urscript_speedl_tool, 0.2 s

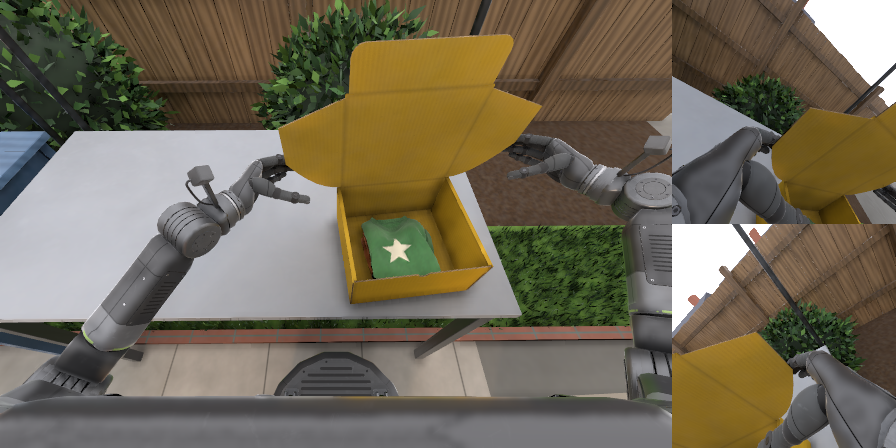R 379 394 451, -94 26 25, 25 0 97, 96, tips 15 -12 123, 21 106 124, 4 106 126, -13 107 122, -28 104 102. L -77 395 387, 93 26 25, 26 0 -96, 96, tips 15 12 123, 22 -105 125, 4 -107 126, -12 -107 121, -28 -104 102. Base. Head 0 54. Camera 631, 0 82 57, 100 0 0

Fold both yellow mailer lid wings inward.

speedl(in_tool([0.000, 0.000, 0.000, 0.04, 0.00, -0.01]), a=5) # right
rq_move(17) # right
set_thumb([0.000, 0.049, 0.009]) # right
set_index([0.000, -0.050, 0.010]) # right
set_middle([0.000, -0.026, 0.000]) # right
set_ring([0.000, -0.025, 0.000]) # right
set_little([-0.003, -0.013, 0.010]) # right
speedl(in_tool([0.001, -0.003, -0.003, 0.04, 0.00, -0.01]), a=5) # left
rq_move(13) # left
set_thumb([0.000, -0.055, 0.008]) # left
set_index([-0.002, 0.009, 0.005]) # left
set_middle([0.000, 0.022, -0.002]) # left
set_ring([0.000, 0.030, 0.000]) # left
set_little([-0.002, 0.014, 0.011]) # left
set_base([0.000, 0.000, 0.00])
set_head([0.00, 0.00])
